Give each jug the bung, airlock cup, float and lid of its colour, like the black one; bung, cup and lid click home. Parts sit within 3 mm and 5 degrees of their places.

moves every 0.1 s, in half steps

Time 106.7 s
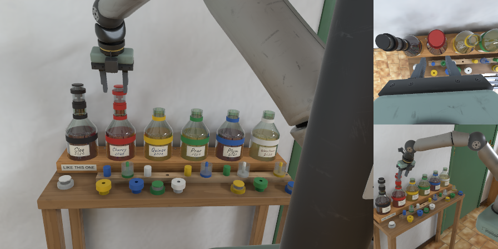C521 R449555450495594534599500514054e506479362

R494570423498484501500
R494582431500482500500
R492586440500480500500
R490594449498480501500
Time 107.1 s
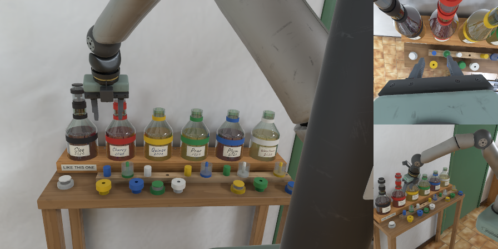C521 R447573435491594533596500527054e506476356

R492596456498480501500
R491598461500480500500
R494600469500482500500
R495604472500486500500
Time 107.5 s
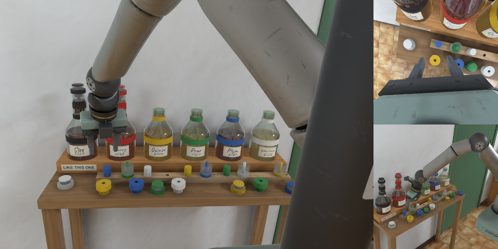C521 R445595426486594531591500541054e502481358

R497594480500488500500
R496568486500492500500
R500540494
R499516498
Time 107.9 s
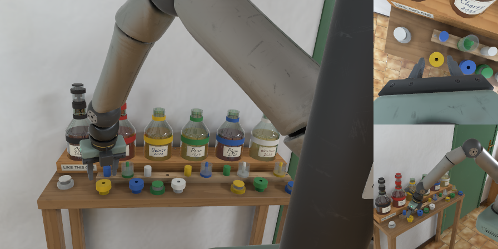C521 R445610423484594530589500547054e496488361

R500504500
hold
hold
R502514501
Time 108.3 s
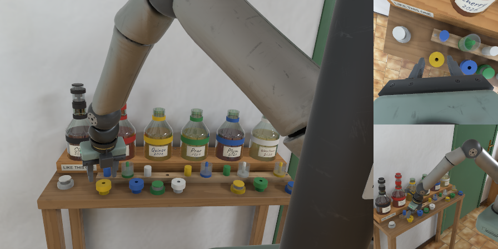C521 R445611423484594530589500546054e496488361

R502528501
R502530501
R500524500
R500516500
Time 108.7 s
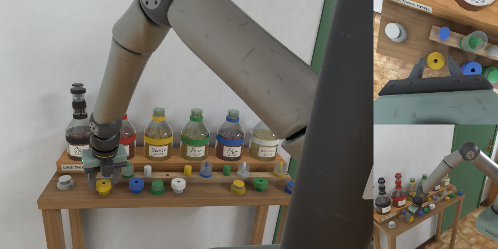C521 R445617423484594530589500546054e494492363

R500508500
hold
R500500500500498500460
R500500500500498500460
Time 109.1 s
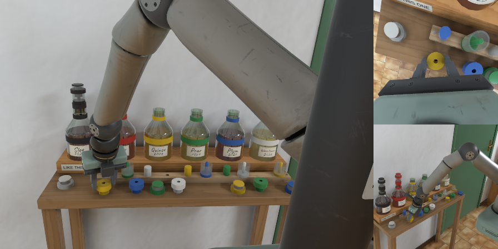C521 R445618423484594530588500547039e494493363

R500500500500500500460
R500500500500500500490
R500500500500500500490
R500500500500500500490
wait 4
R500478500
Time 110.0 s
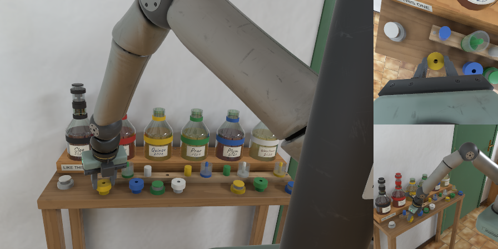C521 R445617423484594530588500547039e494493363

R502450501
R508426508500504500500
R515412519500506500500
R526410528500510500500
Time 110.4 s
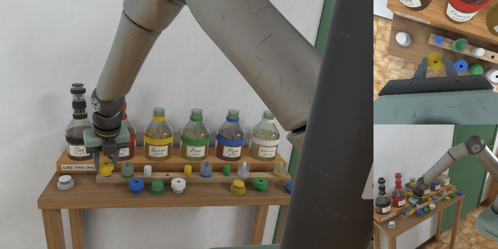C521 R448600426485594531590500544039e500484361

R535414536500512500500
R539420545500514500500
R542424549498516501500
R546428554498518499500
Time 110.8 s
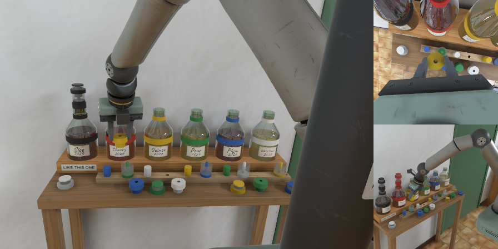C521 R457583436488594531594501534039e509476360

R548432555499518498500
R551436559502516499500
R554442562502516499500
R553446566500516500500
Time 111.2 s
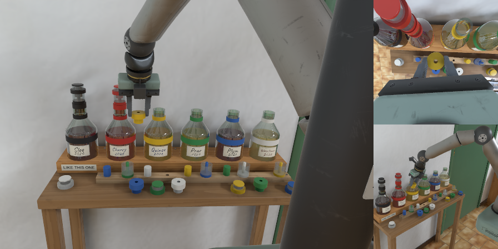C521 R468569449493594533598500521039e516473362

R554454570500516500500
R554464577500514500500
R548476576502510499500
R533492561502506499500
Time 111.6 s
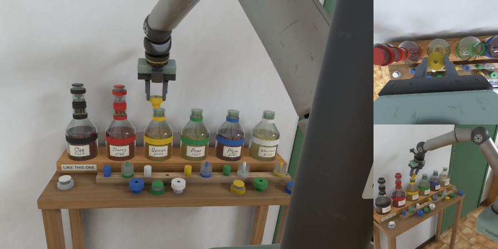C521 R479562465496594534599500512039e520475369

R515504541500504500500
R504506522
hold
R500498500
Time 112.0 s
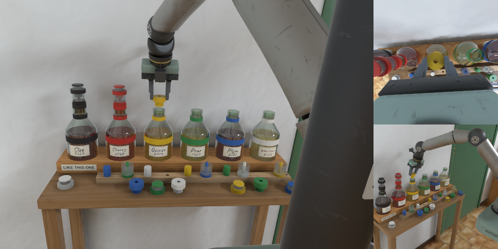C521 R480563469497594534599500511039e519478373

hold
R500502500
R500510500
R500518500
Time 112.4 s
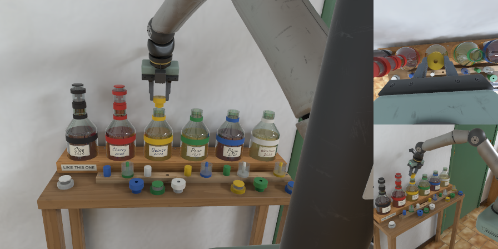C521 R480564470497594534599500511039e519478373

R500518500
R500516500
R500518500
R500524500
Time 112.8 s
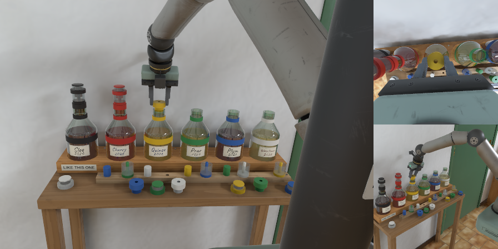C521 R480568470497594533599500511039e519479374

R500528500
R500530500
R500534500500500500500
R500542500
